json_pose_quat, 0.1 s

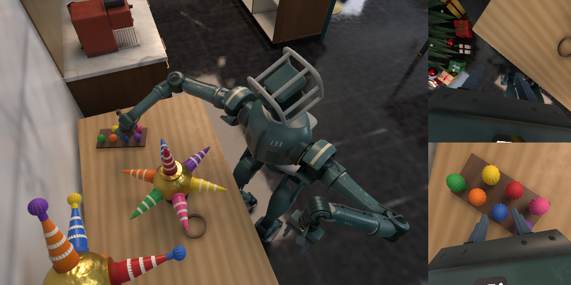R 442 -639 77, 2 -42 -91, -100 -6 0, 50. L 335 337 270, 25 0 -97, 0 -100 0, 66. Base. Camera 764 387 1334, -40 -43 -81, -72 70 -1
{"right": {"position": [0.442, -0.639, 0.077], "rotation": [0.149, 0.711, -0.669, 0.157], "gripper": 0.050}, "left": {"position": [0.335, 0.337, 0.270], "rotation": [0.001, 0.992, -0.001, 0.125], "gripper": 0.066}, "base": [0.000, 0.000, 0.000]}

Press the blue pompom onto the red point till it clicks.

{"right": {"position": [0.443, -0.648, 0.054], "rotation": [0.148, 0.712, -0.668, 0.158]}, "left": {"position": [0.335, 0.337, 0.269]}}
